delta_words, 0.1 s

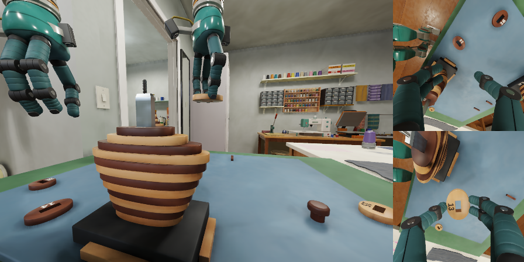R 23 -54 278, 0 100 1, -24 -1 97, 39, tips 0 -29 145, 12 26 146, -12 26 146. L -234 -22 227, 16 99 2, -33 4 94, 59, tips 0 39 145, 12 -37 147, -12 -37 146. Base. Head 0 5. Camera 1034, 0 9 100, 100 0 0

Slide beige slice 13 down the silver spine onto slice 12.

R left 38 up 41 near 36 cw 14 close 14t500513497i500492498m500491498 L up 1 tipaway 0 open 1t500500500i500500500m500500500 B500500500 E500501
